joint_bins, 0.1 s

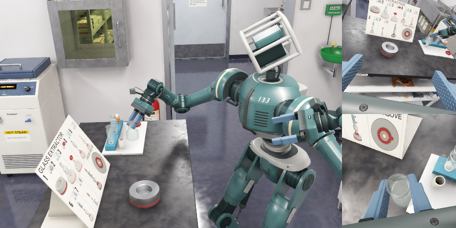R joints 32 52 -6 116 -128 90 21, 521 -355 172, 68 5 -74, 8 -100 0, 30. L joints 9 58 56 135 -62 87 7, 300 288 359, 63 -70 -33, -71 -69 12, 110. Torso joints 368. Base. Camera 1079 943 887, -46 -78 -43, -85 52 -3

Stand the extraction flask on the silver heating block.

139 119 116 126 123 131 130 0 128 128 128 128 128 128 128 255 128 128 128 128
